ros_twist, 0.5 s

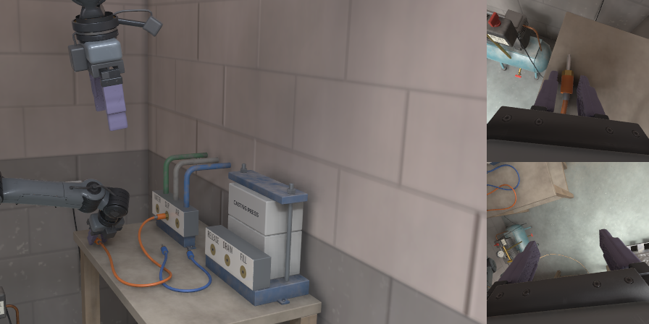R 379 -21 517, 11 22 -97, 35 -92 -17, 94. L 216 767 18, -37 59 -72, 85 53 0, 32. Base. Camera 524 -992 648, 8 97 -21, 100 -7 3

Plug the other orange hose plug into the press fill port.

right_twist: {linear: {x: 0.000, y: 0.000, z: 0.000}, angular: {x: 0.00, y: 0.00, z: 0.00}}
right_gripper: {position: 0.094}
left_twist: {linear: {x: 0.000, y: 0.000, z: 0.000}, angular: {x: 0.00, y: 0.00, z: 0.00}}
left_gripper: {position: 0.000}
cmd_vel: {linear: {x: 0.000, y: 0.000}, angular: {z: 0.000}}
